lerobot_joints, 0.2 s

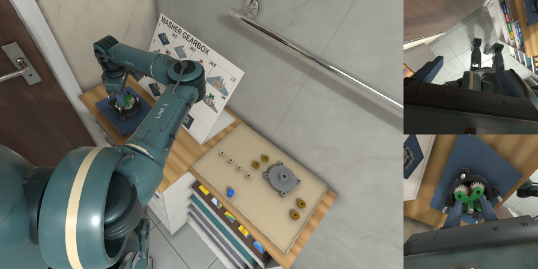R joints 91 25 -100 82 -88 81 -31, 521 -108 72, 1 0 -100, -100 4 -1, 37. L joints 167 54 -110 109 -33 115 -119, 240 243 453, 0 0 -100, 0 -100 0, 110. Torso joints 372. Base. Camera -56 -344 679, 57 -7 -82, -2 -100 8
{"right_j1.pos": 90.6, "right_j2.pos": 25.4, "right_j3.pos": -99.5, "right_j4.pos": 82.1, "right_j5.pos": -88.5, "right_j6.pos": 80.5, "right_j7.pos": -31.0, "right_grip.pos": 33, "left_j1.pos": 166.5, "left_j2.pos": 53.9, "left_j3.pos": -110.3, "left_j4.pos": 109.4, "left_j5.pos": -32.9, "left_j6.pos": 115.4, "left_j7.pos": -119.0, "left_grip.pos": 100, "t1.pos": 371.8, "forward.pos": 0.0, "left.pos": 0.0, "turn_left.pos": 0.0}

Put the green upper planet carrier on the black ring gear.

{"right_j1.pos": 90.0, "right_j2.pos": 25.3, "right_j3.pos": -99.8, "right_j4.pos": 81.8, "right_j5.pos": -88.9, "right_j6.pos": 80.0, "right_j7.pos": -31.0, "right_grip.pos": 24, "left_j1.pos": 166.5, "left_j2.pos": 53.9, "left_j3.pos": -110.3, "left_j4.pos": 109.4, "left_j5.pos": -32.9, "left_j6.pos": 115.4, "left_j7.pos": -119.0, "left_grip.pos": 100, "t1.pos": 371.8, "forward.pos": 0.0, "left.pos": 0.0, "turn_left.pos": 0.0}
